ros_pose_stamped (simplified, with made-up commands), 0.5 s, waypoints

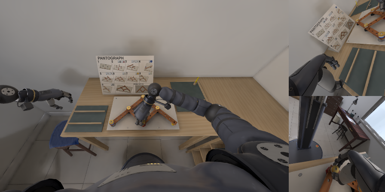R 359 -40 71, -1 -1 -100, -62 78 0, 18, tips 14 31 124, 24 63 125, 6 65 125, -10 40 62, -21 40 56. L 502 413 152, 0 0 -100, -74 68 0, 41, tips 15 -19 124, 24 -75 125, 6 -75 125, -10 -40 65, -21 -39 59. Base. Head -9 53. Camera 124 -11 641, 60 -9 -80, -15 -99 0
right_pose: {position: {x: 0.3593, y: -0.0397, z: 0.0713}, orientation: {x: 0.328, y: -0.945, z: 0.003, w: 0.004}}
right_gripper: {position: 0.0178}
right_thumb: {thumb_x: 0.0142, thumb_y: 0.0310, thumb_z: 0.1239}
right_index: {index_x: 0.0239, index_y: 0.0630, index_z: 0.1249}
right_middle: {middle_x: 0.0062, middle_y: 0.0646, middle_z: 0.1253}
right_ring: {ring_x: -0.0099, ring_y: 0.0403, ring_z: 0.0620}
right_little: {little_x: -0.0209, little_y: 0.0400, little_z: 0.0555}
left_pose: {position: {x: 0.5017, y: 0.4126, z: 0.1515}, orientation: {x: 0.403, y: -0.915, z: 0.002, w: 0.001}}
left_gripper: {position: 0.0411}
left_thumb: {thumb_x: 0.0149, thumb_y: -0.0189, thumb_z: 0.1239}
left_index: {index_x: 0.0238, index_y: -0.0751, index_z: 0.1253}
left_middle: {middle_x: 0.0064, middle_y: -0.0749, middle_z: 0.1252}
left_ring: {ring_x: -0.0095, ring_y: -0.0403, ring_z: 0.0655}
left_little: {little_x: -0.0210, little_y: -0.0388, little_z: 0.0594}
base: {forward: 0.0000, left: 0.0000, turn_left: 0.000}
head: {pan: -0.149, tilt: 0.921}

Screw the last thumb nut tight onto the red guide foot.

right_pose: {position: {x: 0.3577, y: -0.0398, z: 0.0709}, orientation: {x: -0.207, y: -0.978, z: 0.002, w: -0.001}}
right_gripper: {position: 0.0031}
right_thumb: {thumb_x: 0.0181, thumb_y: 0.0569, thumb_z: 0.1140}
right_index: {index_x: 0.0222, index_y: 0.0520, index_z: 0.1210}
right_middle: {middle_x: 0.0056, middle_y: 0.0498, middle_z: 0.1185}
right_ring: {ring_x: -0.0098, ring_y: 0.0412, ring_z: 0.0576}
right_little: {little_x: -0.0212, little_y: 0.0408, little_z: 0.0525}
left_pose: {position: {x: 0.5020, y: 0.4128, z: 0.1514}, orientation: {x: 0.403, y: -0.915, z: 0.002, w: 0.001}}
left_gripper: {position: 0.0414}
left_thumb: {thumb_x: 0.0150, thumb_y: -0.0187, thumb_z: 0.1239}
left_index: {index_x: 0.0238, index_y: -0.0754, index_z: 0.1252}
left_middle: {middle_x: 0.0064, middle_y: -0.0750, middle_z: 0.1251}
left_ring: {ring_x: -0.0096, ring_y: -0.0403, ring_z: 0.0652}
left_little: {little_x: -0.0214, little_y: -0.0395, little_z: 0.0587}
base: {forward: 0.0000, left: 0.0000, turn_left: 0.001}
head: {pan: -0.142, tilt: 0.921}
